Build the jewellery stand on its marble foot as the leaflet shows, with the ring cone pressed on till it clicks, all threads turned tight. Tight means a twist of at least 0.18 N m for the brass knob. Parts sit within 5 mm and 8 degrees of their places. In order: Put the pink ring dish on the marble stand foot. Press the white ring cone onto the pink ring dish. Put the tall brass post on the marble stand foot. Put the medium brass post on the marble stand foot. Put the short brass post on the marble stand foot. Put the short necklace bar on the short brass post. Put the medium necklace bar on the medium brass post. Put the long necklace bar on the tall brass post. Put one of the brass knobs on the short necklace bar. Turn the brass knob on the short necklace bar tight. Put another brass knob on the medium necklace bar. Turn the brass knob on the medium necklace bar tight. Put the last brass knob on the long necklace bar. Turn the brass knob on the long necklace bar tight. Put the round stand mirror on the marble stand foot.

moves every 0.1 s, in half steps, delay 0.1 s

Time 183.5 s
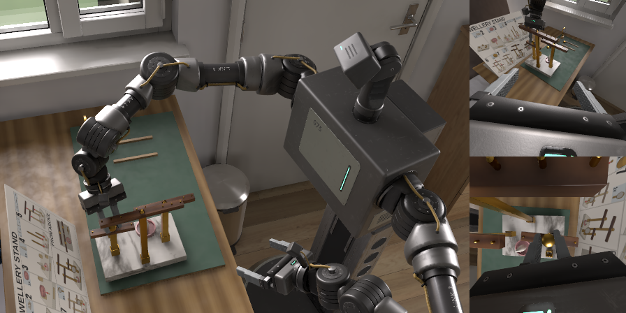C549 R449832460524590465418500443025e474753530 L540788419431546556567513573110e635761339

R500502500500510500500
R498502501500524500500
R498502501500536500500
R498502501499540498500
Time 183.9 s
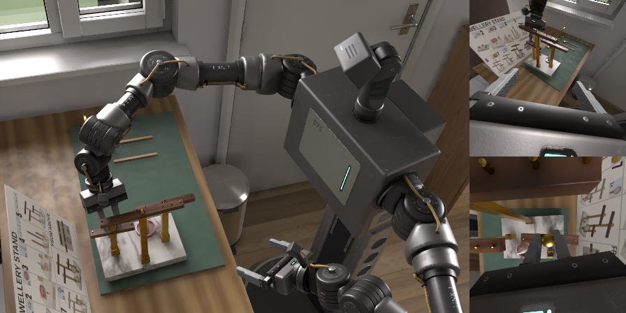C549 R449832460520591463412500452025e474754533 L540788419431546556567513573110e635761339

R498500501499532498500
R500500500501510497500
R500500500502496499513
hold
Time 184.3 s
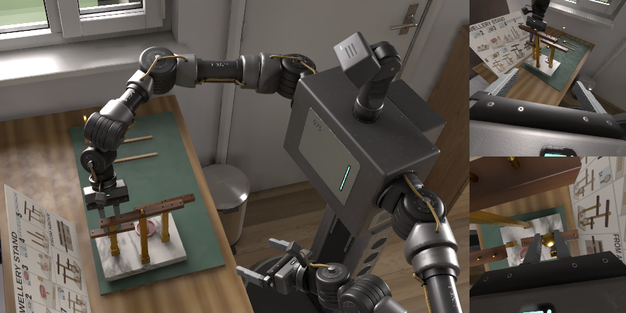C549 R448832460515590460406500465025e473756538 L540788419431546556567513573110e635761339

R501500502500498500500
R501500502
hold
hold
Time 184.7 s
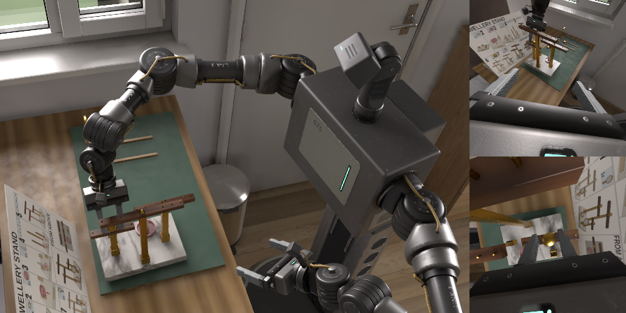C549 R449832460516590460407500463038e473756538 L540788419431546556567513573110e635761339

hold
R500490500
R499478503
R497462508
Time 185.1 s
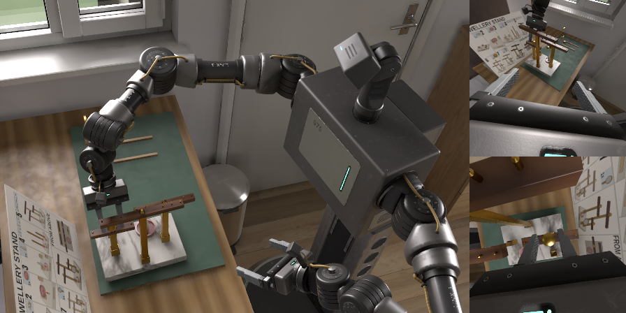C549 R449830460516590460407500463038e473755538 L540788419431546556567513573110e635761339

R496456513
R493464538505504502500
R487480566512506501500
R484506591514508502500
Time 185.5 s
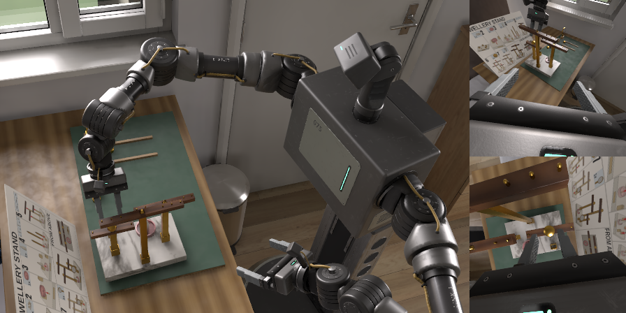C549 R447823466514592462406500465038e473750541 L540788419431546556567513573110e635761339

R483526601514510502500
R484540608514510502500
R484542608514510502500
R483544606514510502500
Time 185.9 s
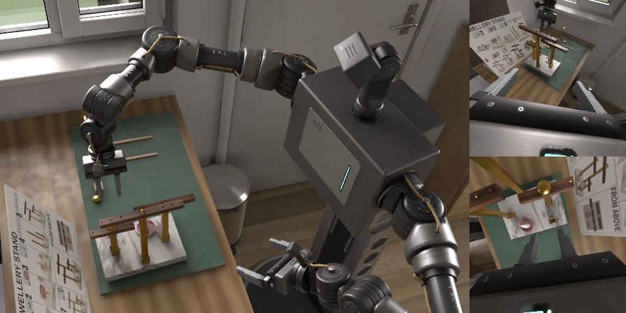C549 R443829487511595471404502472038e473750553 L540788419431546556567513573110e635761339

R484542603514508502508
R483544606514508502500
R483544606513510504500
R484544608513510504500
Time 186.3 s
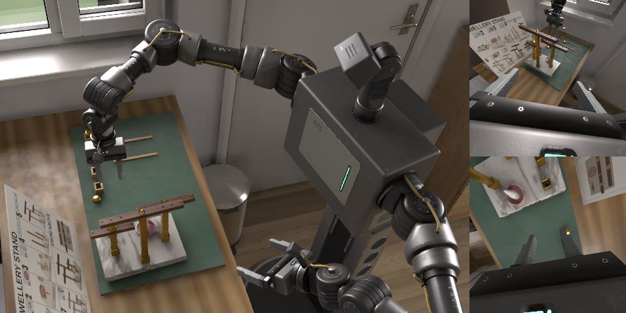C549 R440838509508598480402504479046e475753565 L540788419431546556567513573110e635761339

R485542605513510504500
R483542606515510503500
R482542604513510504500
R483544606513510502500
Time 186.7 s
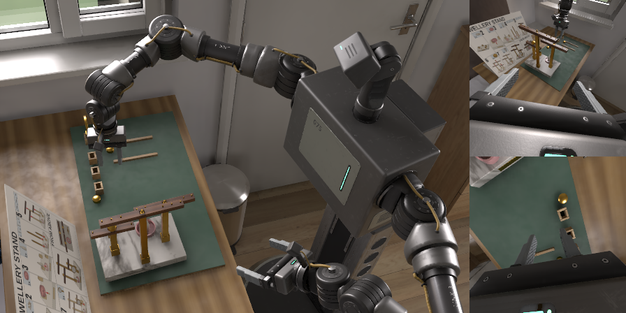C549 R436847531504599489401502486046e477756575 L540788419431546556567513573110e635761339

R484544603513510502500
R482544600511508503500
R481544593511506503500
R482538579509506504500
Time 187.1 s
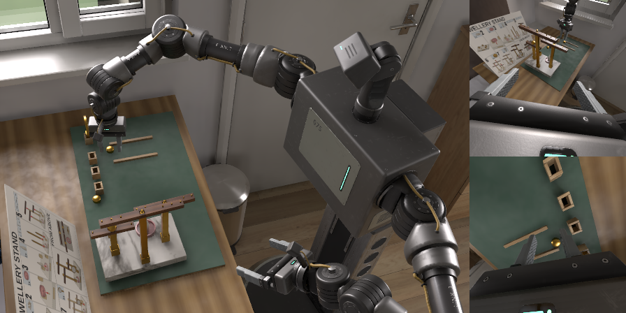C549 R432856553502600497400502493046e479761582 L540788419431546556567513573110e635761339

R486530555
R491520534
R495510516
R498502505
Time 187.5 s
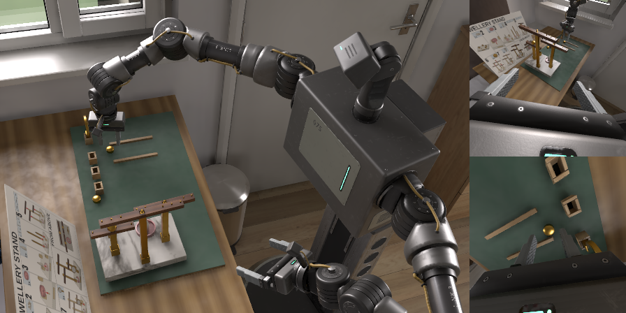C549 R430862564500600500400500495046e480764584 L540788419431546556567513573110e635761339

hold
R500500500
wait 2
R500520500
R500540500
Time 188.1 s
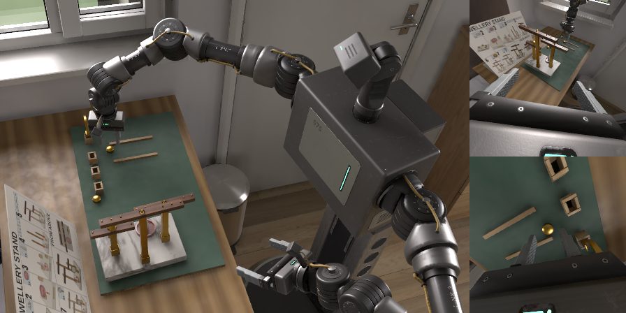C549 R429863564500600500400500495046e480765584 L540788419431546556567513573110e635761339

R500548500
R499540498
R500526500
R500512500
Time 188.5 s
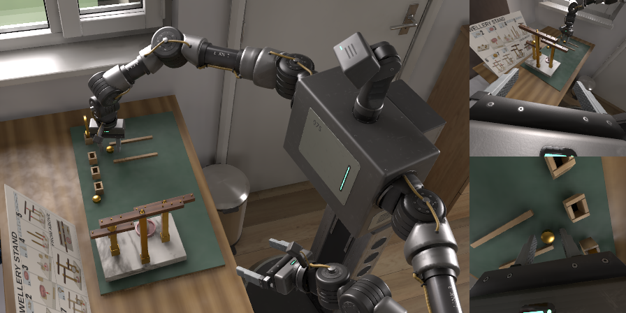C549 R429872564500600500400500495046e480770581 L540788419431546556567513573110e635761339

hold
hold
R500500500500502500468
hold
hold
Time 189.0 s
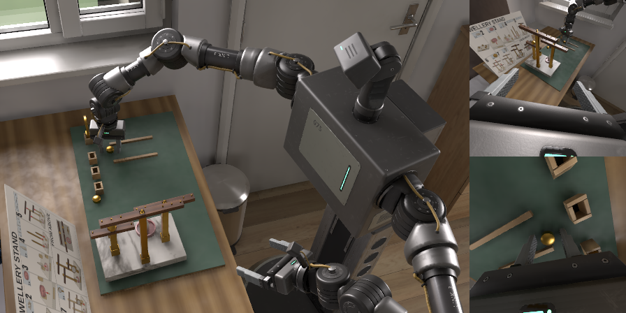C549 R429873564500600500400500495046e480771580 L540788419431546556567513573110e635761339

hold
hold
hold
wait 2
R500486500
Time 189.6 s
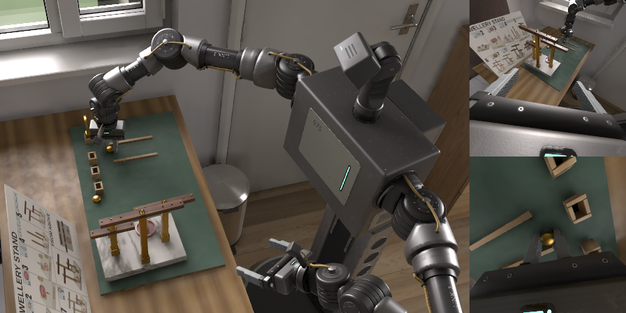C549 R429873564500600500400500495025e480771580 L540788419431546556567513573110e635761339

R502472499500498500500
R509456486500490500500
R519448472500482500500
R531442450500472500500e502452512
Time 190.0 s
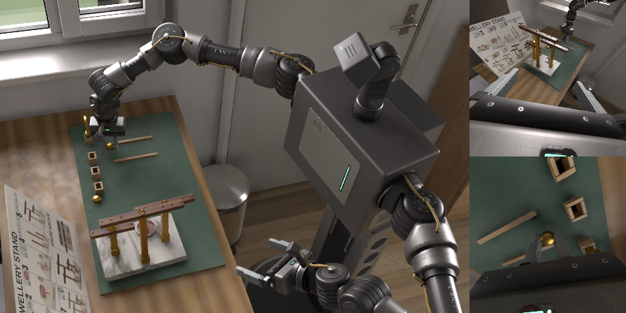C549 R430866562500600500400500491025e480768582 L540788419431546556567513573110e635761339

R540442434502466499500e497454504
R545442422502462499500
R548446419499460498500
R547450421499460498500
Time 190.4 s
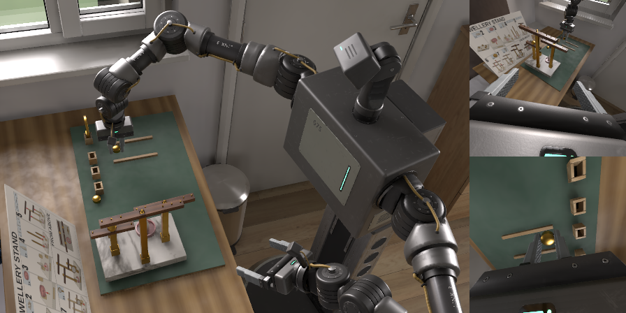C549 R439854548499600501406500466025e480759584 L540788419431546556567513573110e635761339

R547450421499460498500
R548450419499460498500
R548450419501460497500
R548450419502460499500e489462456
